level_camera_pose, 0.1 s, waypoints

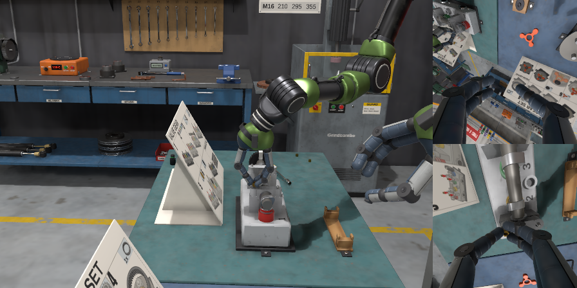R 101 422 980, 1 100 -1, 99 -1 -14, 1, tips 0 -10 145, 12 5 145, -12 10 146. L 218 228 533, -60 72 36, -4 42 -91, 36, tips 0 27 145, 12 -26 146, -12 -26 146. Base. Camera 585, 0 32 95, 100 -1 0
R525606495501600499599499486001t500500500i500500500m500500500 L555557383440572536496542409036t500500500i500500500m500500500 B500500500

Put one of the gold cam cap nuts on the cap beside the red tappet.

R526606495500600500564500423000t500504498i500501500m500494498 L554557383440572536496542409035t500499499
